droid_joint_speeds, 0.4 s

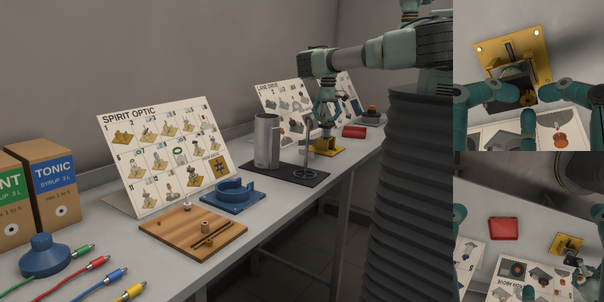R joints -18 128 21 111 -84 91 93, 394 -383 371, 0 0 -100, 0 100 0, 142, tips 0 -82 147, 71 41 147, -71 41 147. L joints 80 2 -88 73 -134 107 154, 522 -59 130, 0 0 -100, -45 90 0, 24, tips 0 20 133, 17 -10 133, -17 -10 132. Torso joints 479. Base. Camera -298 1084 458, 75 -58 -32, -61 -79 -1

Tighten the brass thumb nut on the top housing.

[0.00, 0.00, 0.00, 0.00, 0.00, 0.00, 0.00, 0.00, 0.000, 0.000, 0.000, 0.000, 0.000, 0.000, 0.000, 0.000, 0.000, 0.00, 0.00, 0.00, -0.01, 0.00, 0.00, -0.01, 0.92, 0.000, -0.017, 0.000, -0.017, 0.008, 0.000, 0.014, 0.010, 0.002, 0.000, 0.000, 0.000, 0.000]
